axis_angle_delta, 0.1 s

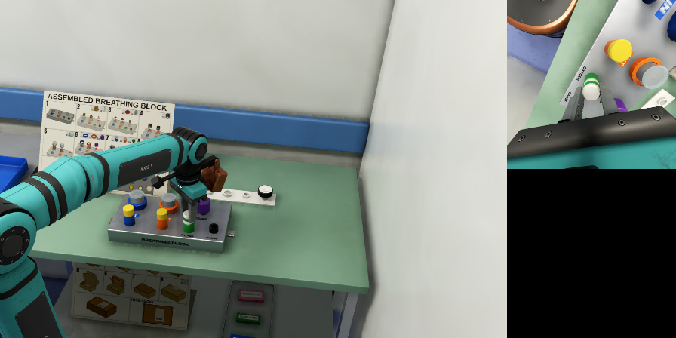R 415 -308 902, 0 0 -100, 87 50 0, 29. Base. Camera -713 -251 1845, 80 -17 -57, -16 -98 5

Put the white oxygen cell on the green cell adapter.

position: 0.0 0.0 -0.1; rotation: 0.86 -0.51 -0.03 0.1; gripper: 4.2
base: 0.0 0.0 0.0
